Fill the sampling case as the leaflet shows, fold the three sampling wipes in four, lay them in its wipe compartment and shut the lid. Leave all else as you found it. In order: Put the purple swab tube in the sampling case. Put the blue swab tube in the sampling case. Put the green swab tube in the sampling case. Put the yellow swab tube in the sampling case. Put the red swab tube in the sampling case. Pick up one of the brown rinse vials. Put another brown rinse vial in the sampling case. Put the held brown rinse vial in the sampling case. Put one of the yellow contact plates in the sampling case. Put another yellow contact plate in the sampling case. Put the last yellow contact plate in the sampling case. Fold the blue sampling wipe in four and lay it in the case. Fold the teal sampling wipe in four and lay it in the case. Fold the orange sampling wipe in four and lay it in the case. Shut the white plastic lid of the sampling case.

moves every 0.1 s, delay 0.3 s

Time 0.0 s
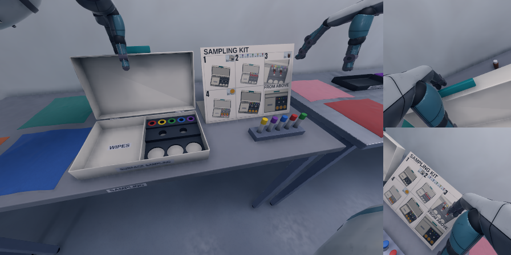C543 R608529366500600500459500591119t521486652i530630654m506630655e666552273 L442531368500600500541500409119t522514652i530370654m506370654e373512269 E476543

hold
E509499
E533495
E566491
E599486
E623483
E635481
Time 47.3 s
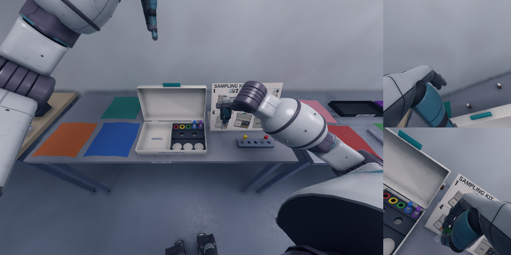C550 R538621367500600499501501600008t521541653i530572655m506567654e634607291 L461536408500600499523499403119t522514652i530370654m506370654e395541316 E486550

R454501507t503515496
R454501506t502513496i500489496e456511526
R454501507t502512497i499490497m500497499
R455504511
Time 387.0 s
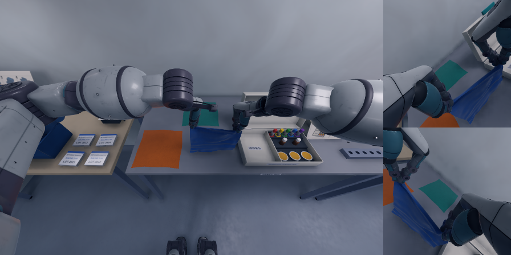C550 R552613343502600492480509597000t520548654i532561655m506560654e660550270 L501608345498600493474492404000t519449653i530441654m507438655e379561320 E500550

R500516514 L500514514502500499500
R500515514 L500514515
R500515515501500500500 L499514514
R500515515502500500500 L499514514501501500500e500504499
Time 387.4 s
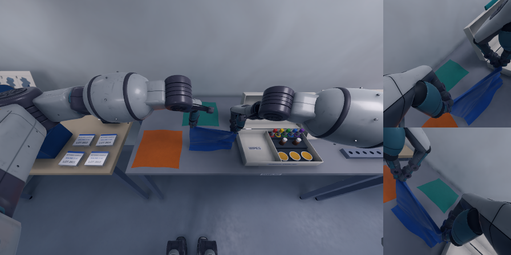C550 R552621349501600494479506598000t520548654i532561655m506560654e659554272 L501614351498600494474494404000t519449653i530441654m507438655e379565319 E500550

R500514515e496504508 L500514514e500503499
R500515515e495503508 L500514514502500499500e500505499
R500515515501500500500 L499514514
R500515515502500501500 L499514514
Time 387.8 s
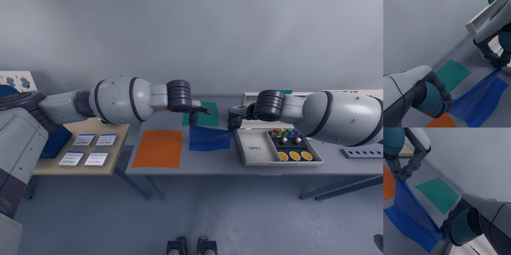C550 R552627355501600495479505598000t520548654i532561655m506560654e657557275 L501621357498600495473495404000t519449653i530441654m507438655e379567318 E500550

R499514515 L500514515501500500500
R500515515 L500514514
R500515516501500500500 L499514514502501500500
R500515515502500500500 L499514514
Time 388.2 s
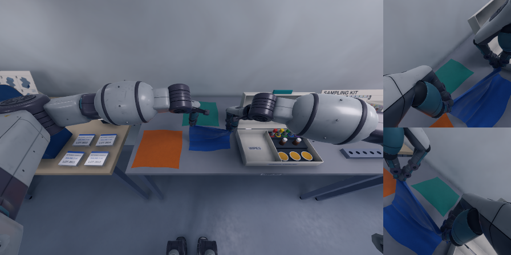C550 R552634362500600496479504598000t520548654i532561655m506560654e655559279 L501627364499600497473496404000t519449653i530441654m507438655e380570318 E500550

R499515515 L499514514501500499500
R500515515 L500514514501500499500
R500515515502500500500 L500513514e502503500
R500515515 L500513513e502502501
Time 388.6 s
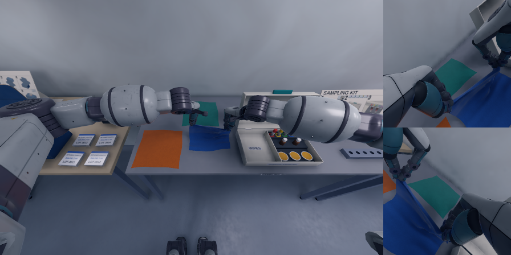C550 R552640369500600498479502598000t520548654i532561655m506560654e652563282 L501633370499600498473498404000t519449653i530441654m507438655e381573318 E500550

R500512512 L500510511502500500500
R500510510 L500509508
R500506507e498501503 L499505506
R500504504e499499502 L499503504
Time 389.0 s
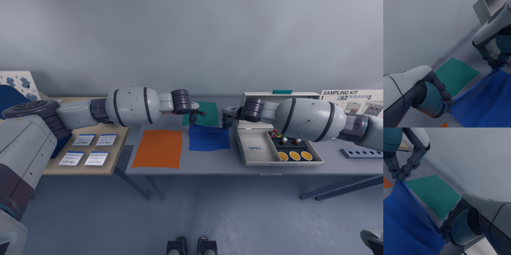C550 R552647375500600499479501598000t520548654i532561655m506560654e649566285 L501638376499600499472499404000t519449653i530441654m507438655e382574318 E500550

R500502502501501500500 L500502501
hold
hold
hold
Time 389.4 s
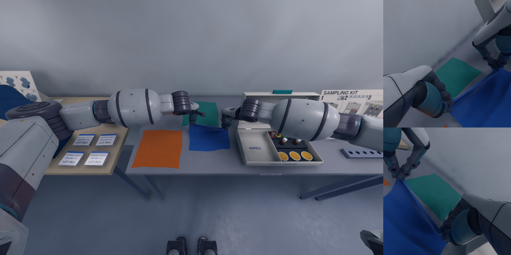C550 R552649377500600500480501598000t520548654i532561655m506560654e648566286 L501640378499600500472500404000t519449653i530441654m507438655e383575318 E500550

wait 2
R500500499 L500500498
R500500498 L500500496
R501500496 L500501493500499499500
R501500494 L500502490
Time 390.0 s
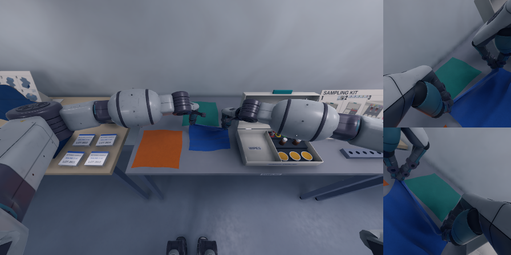C550 R552649377500600500480500598000t520548654i532561655m506560654e648567286 L501640377499600500472500404000t519449653i530441654m507438655e383575318 E500550

R500501491 L500503487500499500500
R500501489501499501500 L500503485
R500501488 L500504484500499500500
R500501487 L500505483500499500500e498503497
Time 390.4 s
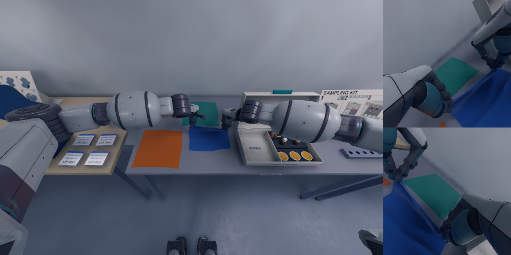C550 R552649375500600500480500598000t520548654i532561655m506560654e649567285 L501641373500600500473500404000t519449653i530441654m507438655e382577316 E500550

R500502487 L500506484500499500500e498503498
R501503488 L500507485500499500500e499505497
R500505487 L501509485e499507496
R500504488 L501509487e499506496
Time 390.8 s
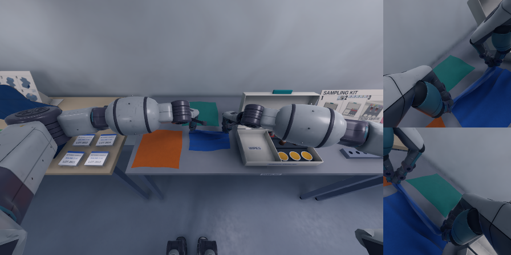C550 R552649369499600501479499598000t520548654i532561655m506560654e652567281 L501643366500600501475501403000t519449653i530441654m507438655e380579315 E500550

R500507488 L500511486e499507497
R500507488 L500512486e499508496
R500507489 L500511488e500508496
R500506490 L501510488e500506496
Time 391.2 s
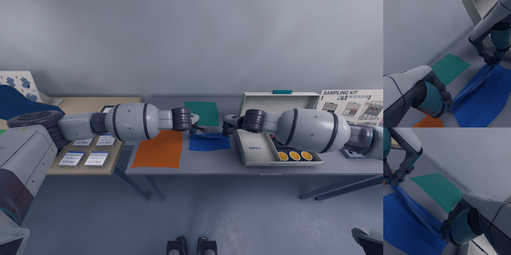C550 R552651364499600501479499598000t520548654i532561655m506560654e653568279 L501647360501600500475500403000t519449653i530441654m507438655e380582313 E500550

R500510490 L501513488
R500510491 L501514490
R500510494 L500515492
R500510497 L500515494
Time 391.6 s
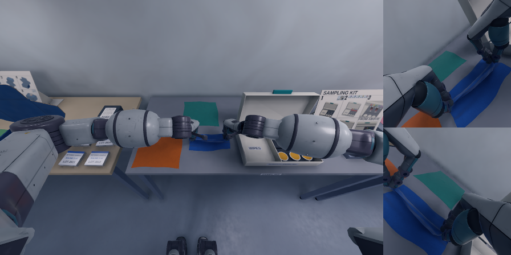C550 R552655360500600501479499598000t520548654i532561655m506560654e654569277 L501652355500600500475500403000t519449653i530441654m507438655e380585312 E500550

R500509498 L500514496
R500507499 L500511498
R500505500 L500508499
L500505499
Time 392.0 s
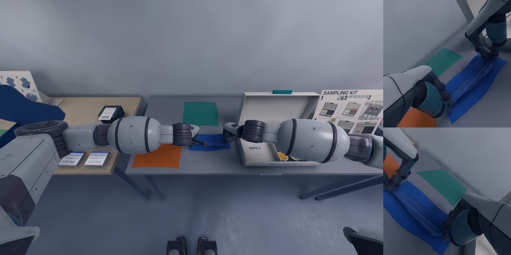C550 R552659358499600501479499598000t520548654i532561655m506560654e654571276 L501659352500600500475500403000t519449653i530441654m507438655e380589310 E500550

hold
R500501500
hold
hold
